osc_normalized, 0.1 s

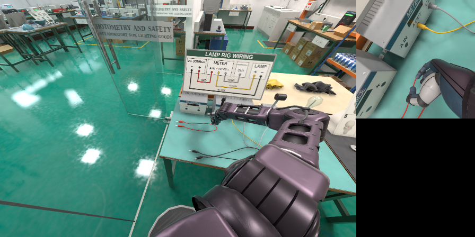R 434 -512 885, 82 19 -55, -35 -59 -73, 12, tips 14 22 90, 14 57 91, 5 37 62, -8 34 56, -18 33 49. Base. Camera 115 -49 1439, 56 -39 -74, -57 -82 0

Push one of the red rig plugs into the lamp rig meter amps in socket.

[0.009, 0.039, 0.004, -0.039, 0.022, 0.095, 0.69, 0.000, 0.000, 0.000, 0.000, 0.000, 0.000, 0.000, 0.000, 0.000, 0.000, 0.000, 0.000, 0.000, 0.000, 0.000, 0.000, 0.000, 0.000]
